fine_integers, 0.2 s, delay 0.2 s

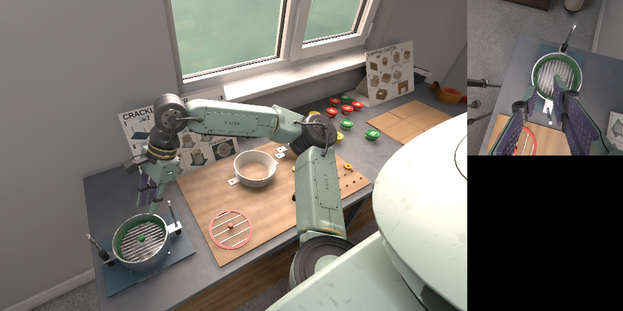R 590 223 235, -11 42 -90, 96 27 1, 25. Base. Camera 180 211 736, 64 -35 -69, -48 -88 0
59017,22338,23499,-16753,-22025,-3875,2515,0,0,0

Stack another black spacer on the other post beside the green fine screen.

57020,11899,22149,-16869,-21973,-3773,2515,-1,-4,0
